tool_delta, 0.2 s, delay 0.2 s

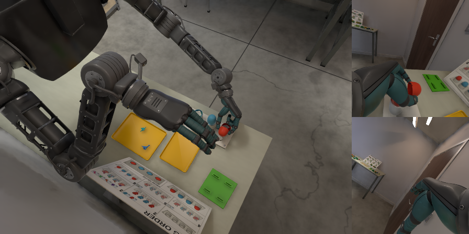R 2 474 198, 43 87 -26, 74 -50 -46, 96, tips 15 -12 123, 21 106 124, 4 106 125, -13 107 122. L 142 905 392, -40 65 -65, -85 1 53, 21, tips 15 -22 124, 15 -73 125, 6 -43 69, -10 -41 61. Base. Camera 995, -6 89 45, 100 7 0

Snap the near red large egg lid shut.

R500500500t500500500 L489500490500500500485t500495499i500504500m500500500r500500500 B500500500
